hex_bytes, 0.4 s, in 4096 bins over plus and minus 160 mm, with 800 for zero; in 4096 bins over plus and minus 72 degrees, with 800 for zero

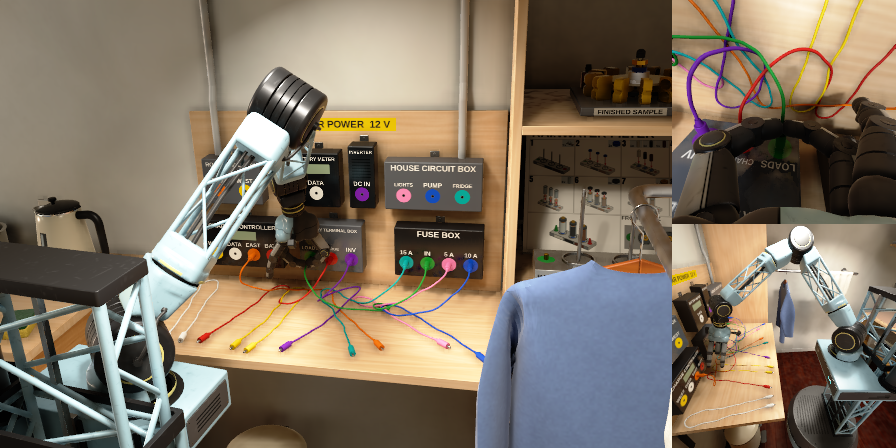R -119 737 1650, 10 97 22, -98 7 17, 0, tips 0 -13 159, 30 97 175, 0 7 161, -30 98 175. Base. Camera 836, -2 35 94, 100 5 0

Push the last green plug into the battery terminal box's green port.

78380A81B800800800FFF8008157ED8007F28008007F47E7800800800800800800
